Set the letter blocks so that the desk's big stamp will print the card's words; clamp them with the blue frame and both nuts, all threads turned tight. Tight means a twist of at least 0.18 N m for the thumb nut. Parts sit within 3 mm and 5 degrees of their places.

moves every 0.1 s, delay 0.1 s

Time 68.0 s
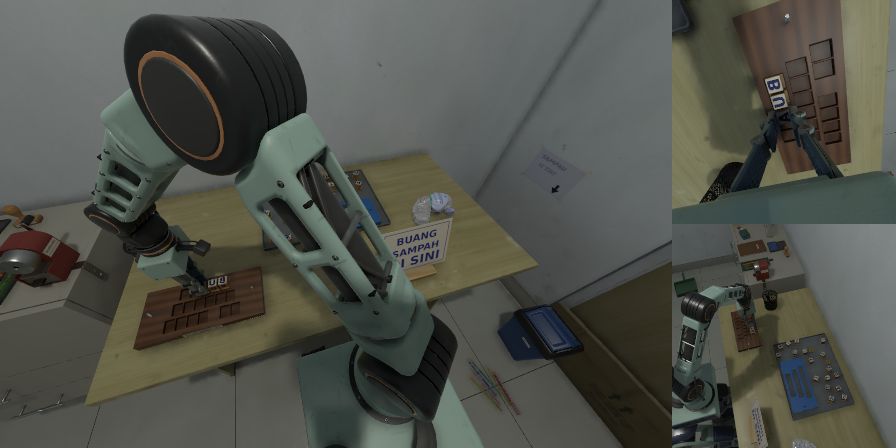C549 R409639316500600501528501404021e478518295

hold
R500501500499500500510
R501501500500500500507
hold
R500499500500500500500
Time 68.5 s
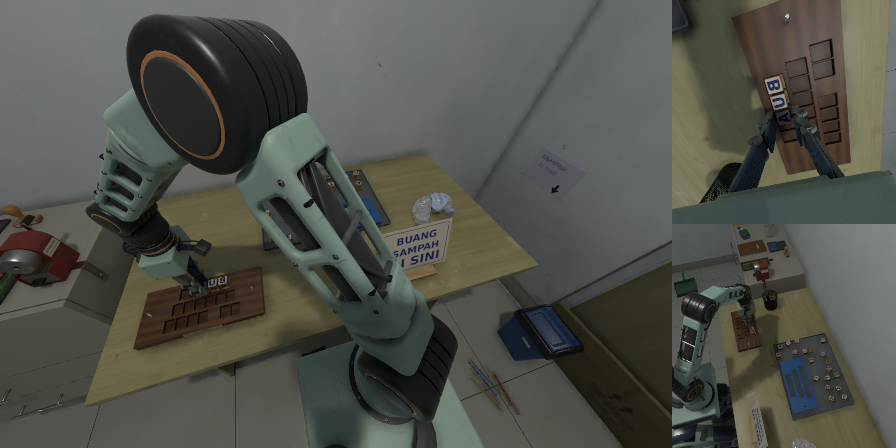C549 R410639316500600500528500404029e478518295

R499498500
R499492500
R501486501500499500500
R505485506500493500500
R511489513500486500500
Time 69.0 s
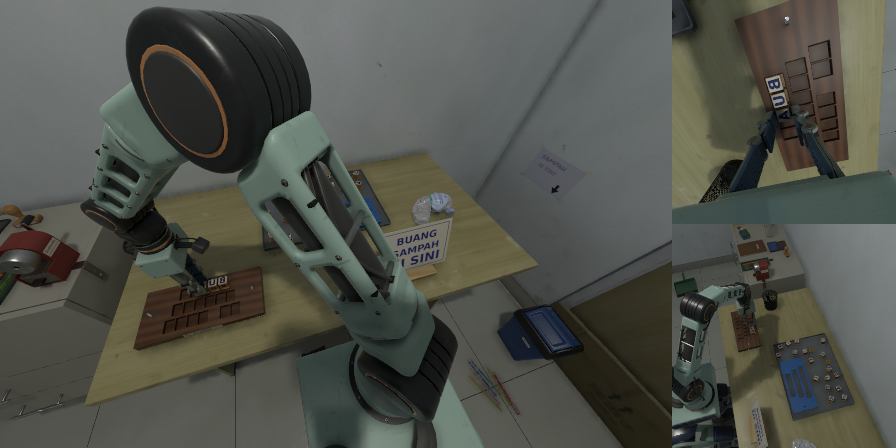C549 R410635317500600500529500404028e481516294

R519494524500475500500
R526497532500465500500
R529499536500461499500e522498521
R530500537500459499500
R531500537500458500500
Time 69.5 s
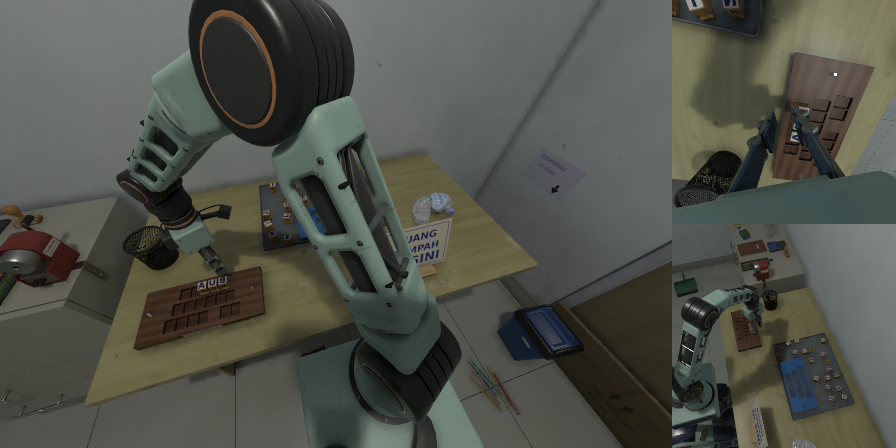C549 R422633331500600500576500435028e491515303

R530500537500459500500
R530500537500459500500
R530501537500459499500
R530500537501459499500
R528501535501461500500
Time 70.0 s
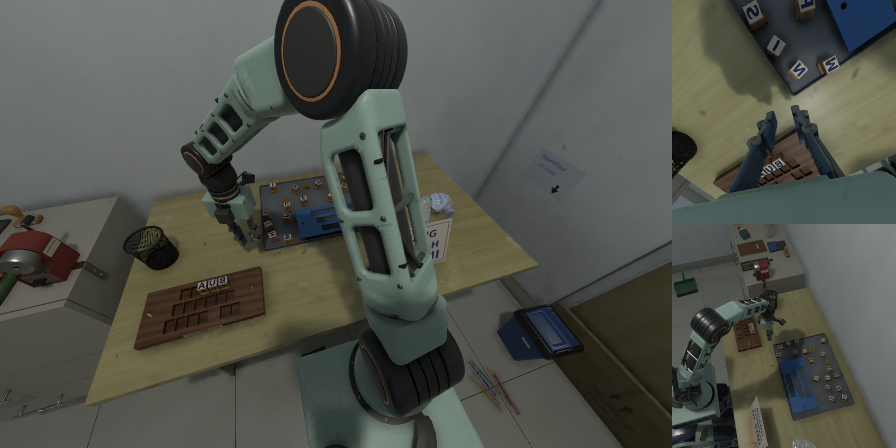C549 R439633351500600500600500506028e503516312

R522505527500470500500
R515508518500480500500e512508514
R506505508500490500500
hold
hold
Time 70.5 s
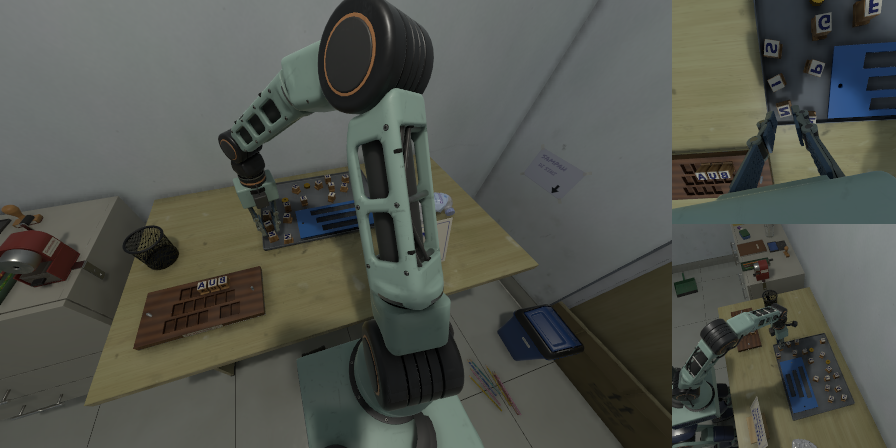C549 R447635361499600499589501545028e508518318

hold
R500507500500500499507
R500513499
R499515499
R500513500
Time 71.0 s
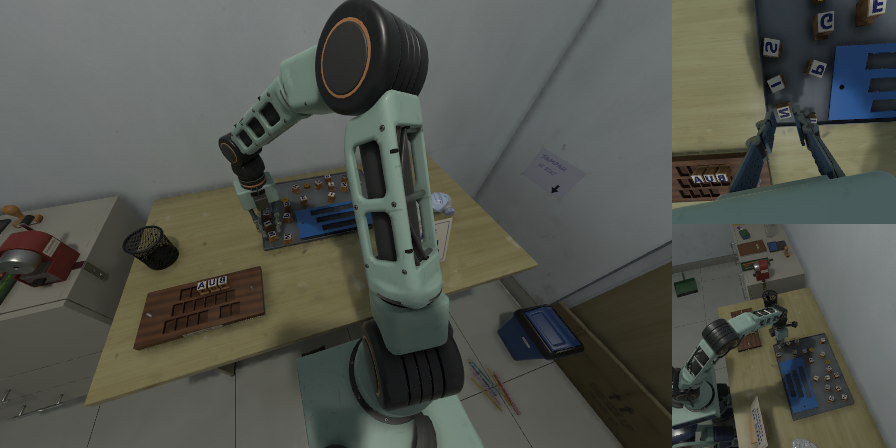C549 R447638361500600499589500545035e507520319

R501510500
R500506500
hold
R500501500
hold
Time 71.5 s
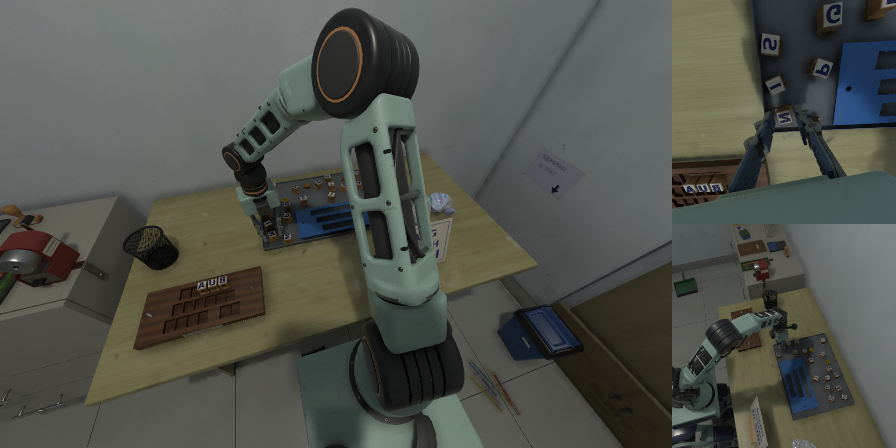C549 R447642361500600499589500545035e506521321

hold
R500500500500500500465
hold
hold
hold
R500499500
